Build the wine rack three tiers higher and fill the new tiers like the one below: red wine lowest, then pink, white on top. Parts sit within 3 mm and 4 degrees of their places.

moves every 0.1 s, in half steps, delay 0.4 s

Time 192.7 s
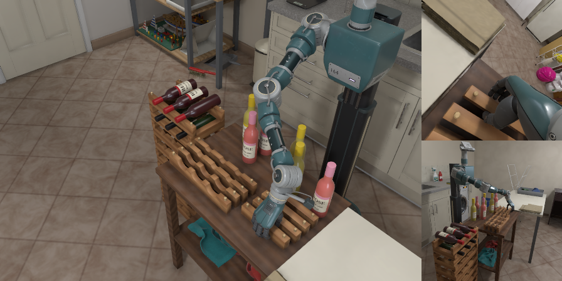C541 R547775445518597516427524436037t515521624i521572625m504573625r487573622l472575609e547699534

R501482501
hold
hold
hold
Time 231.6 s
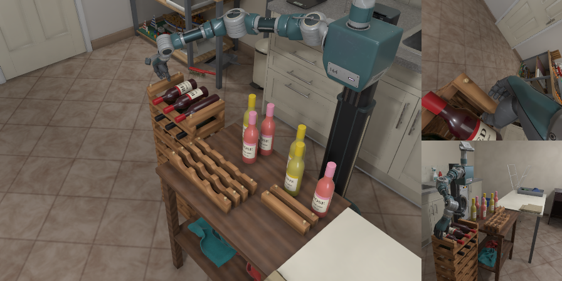C541 R439756651527596500433519572040t515519625i521574626m504574625r487574621l472576609e525681641

R532496388496470501500
R531498390496470501500e493498490
R534500390494468500500
R534500390494468500500
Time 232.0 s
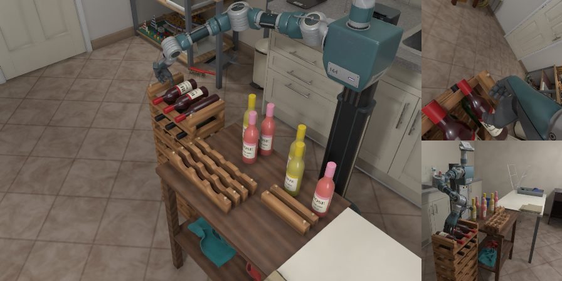C541 R445752632524597504420518557040t515519625i521574626m504574625r487574621l472576609e528677647

R532502391496470501500
R532502391496470501500
R534502390496470501500
R535504391494470500500
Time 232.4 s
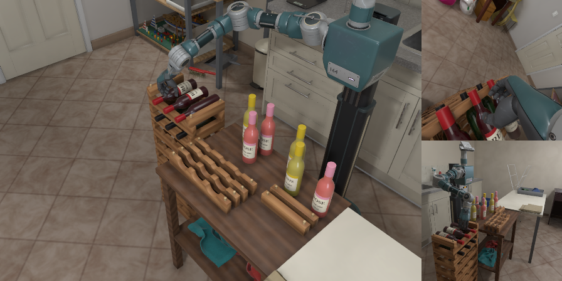C541 R451751608522597507409518536040t515519625i521574626m504574625r487574621l472576609e527677646

R535506391494468500500e480514460
R537506392494468500500e479512456
R537506392494470500500
R537508392494470500500
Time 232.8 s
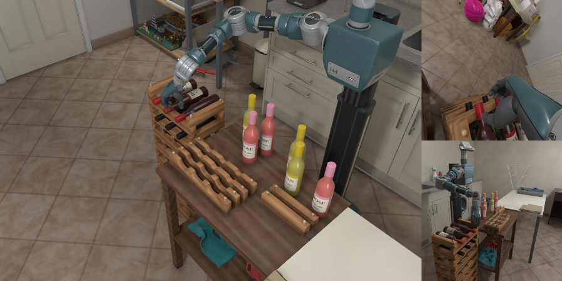C541 R457752584519598509403518514040t515519625i521574626m504574625r487574621l472576609e524680640

R537510392496468501500
R538510394496468501500
R538512394496468499500
R538512394496468499500e487518434
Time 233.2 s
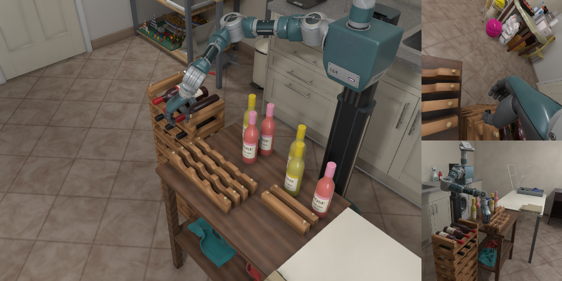C541 R464754561517598509402518490040t515519625i521574626m504574625r487574621l472576609e520683631

R538512394496470499500e489514429
R538512394496470499500e493516428
R538514397496470499500e497518426
R535514408496472499500
